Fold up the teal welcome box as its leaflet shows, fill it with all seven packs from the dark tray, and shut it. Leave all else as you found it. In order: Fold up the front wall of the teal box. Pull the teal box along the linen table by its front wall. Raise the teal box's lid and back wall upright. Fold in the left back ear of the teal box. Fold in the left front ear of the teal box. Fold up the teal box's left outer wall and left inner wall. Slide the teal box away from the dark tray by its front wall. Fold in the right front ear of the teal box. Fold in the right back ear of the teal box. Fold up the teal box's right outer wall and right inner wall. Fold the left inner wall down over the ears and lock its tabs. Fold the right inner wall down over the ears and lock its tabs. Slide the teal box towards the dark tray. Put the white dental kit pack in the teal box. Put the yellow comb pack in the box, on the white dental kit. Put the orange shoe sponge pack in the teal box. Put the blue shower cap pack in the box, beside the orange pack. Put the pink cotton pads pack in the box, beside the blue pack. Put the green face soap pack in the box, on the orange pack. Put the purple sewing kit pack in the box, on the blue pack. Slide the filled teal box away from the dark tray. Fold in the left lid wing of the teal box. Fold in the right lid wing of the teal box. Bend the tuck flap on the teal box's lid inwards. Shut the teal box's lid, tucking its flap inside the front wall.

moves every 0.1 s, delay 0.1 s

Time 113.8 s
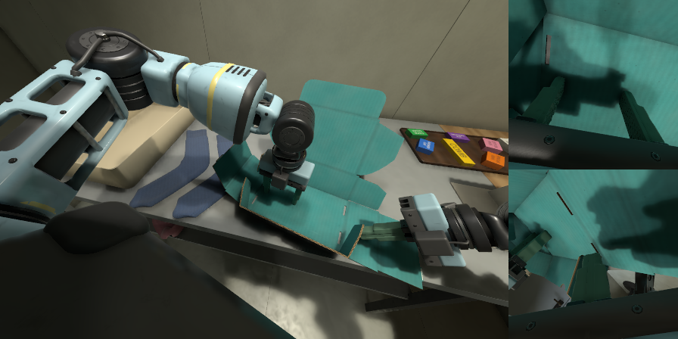C547 R565594290432570522548566442000e630548206 L520600318501600500588500453069e447527331 E530547

R547501517501500499500
R538502521506499496500
R528502523511498494500
R519502523514497492500
R514501522515497492500
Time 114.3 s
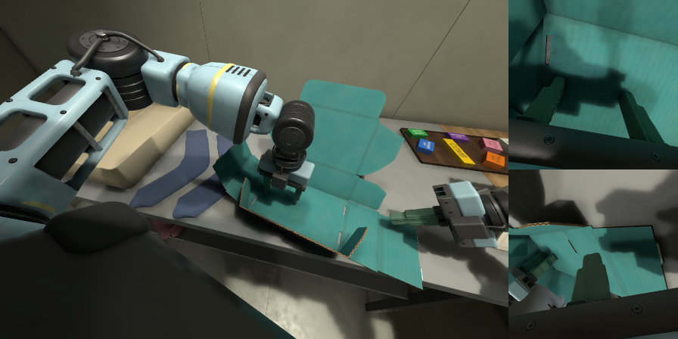C547 R583594300436571530555569453000e630549208 L520600318501600500588500453069e447527331 E530547

R511502521515497491500
R511502521516497491500e500499500
R510502521516497492500
R511501521515498492500
R509502521515498492500
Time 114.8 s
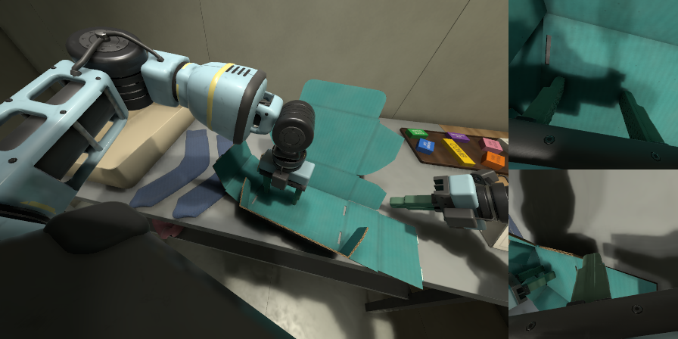C547 R588594309444570545567570475000e630550209 L520600318501600500588500453069e447527331 E530547

R505502521515497492500
R491503517511498494500
R478503510505499497500
R476503496502500499500
R480502482e504493488
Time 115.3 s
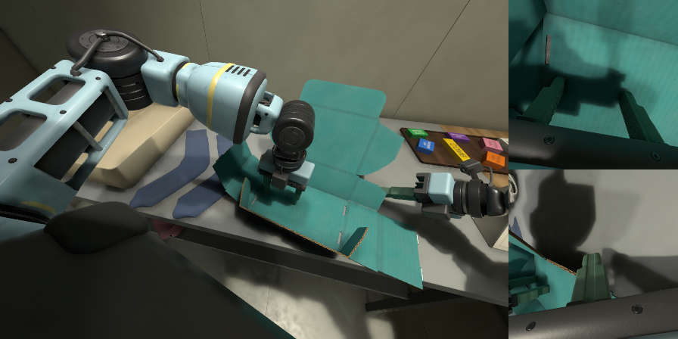C547 R583595316450565557575565491000e629552211 L520600318501600500588500453069e447527331 E530547

R480503474
R477505474
R474502481
R471497490
R467496499
